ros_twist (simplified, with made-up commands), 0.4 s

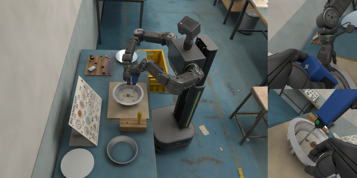R 464 -74 75, 4 14 -99, 26 95 15, 14, tips 13 28 104, 20 54 106, 6 55 105, -9 36 47, -18 35 43. L 440 2 223, -2 -3 -100, -71 70 -1, 36, tips 16 -14 104, 20 -63 105, 6 -61 104, -9 -36 47, -18 -35 42. Base. Camera 847 1166 1410, -22 -64 -74, -96 28 5

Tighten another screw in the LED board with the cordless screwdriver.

right_twist: {linear: {x: 0.000, y: 0.000, z: 0.000}, angular: {x: 0.00, y: 0.00, z: 0.00}}
right_gripper: {position: 0.000}
right_thumb: {thumb_x: 0.000, thumb_y: 0.000, thumb_z: 0.000}
right_index: {index_x: 0.000, index_y: 0.000, index_z: 0.000}
right_middle: {middle_x: 0.000, middle_y: 0.000, middle_z: 0.000}
right_ring: {ring_x: 0.000, ring_y: 0.000, ring_z: 0.000}
right_little: {little_x: 0.000, little_y: 0.000, little_z: 0.000}
left_twist: {linear: {x: 0.000, y: -0.001, z: 0.004}, angular: {x: 0.00, y: 0.00, z: 0.00}}
left_gripper: {position: 0.019}
left_thumb: {thumb_x: -0.004, thumb_y: 0.000, thumb_z: 0.000}
left_index: {index_x: 0.000, index_y: 0.000, index_z: 0.000}
left_middle: {middle_x: 0.000, middle_y: 0.000, middle_z: 0.000}
left_ring: {ring_x: 0.000, ring_y: 0.000, ring_z: 0.000}
left_little: {little_x: 0.000, little_y: 0.000, little_z: 0.000}
cmd_vel: {linear: {x: 0.000, y: 0.000}, angular: {z: 0.000}}
